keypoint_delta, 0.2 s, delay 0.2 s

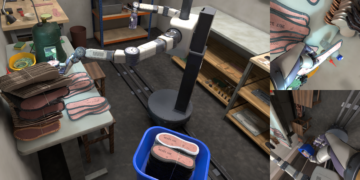R 13 785 1831, -2 -2 -100, -14 99 -1, 47, tips 15 15 125, 21 78 125, 4 78 125, -13 78 122, -27 80 109. L -486 795 1098, -99 -2 -11, -1 -97 23, 0, tips 16 -39 125, 21 -55 126, 4 -52 126, -12 -48 122, -27 -50 109. Base. Camera 1706, 4 65 76, 100 -6 0

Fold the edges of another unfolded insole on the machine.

R500500500t500500500i500501500m500500500r500501500l500501500 L509499501500501520499501520t499488496i499507498m500504498r500501499l500500500 B500500500
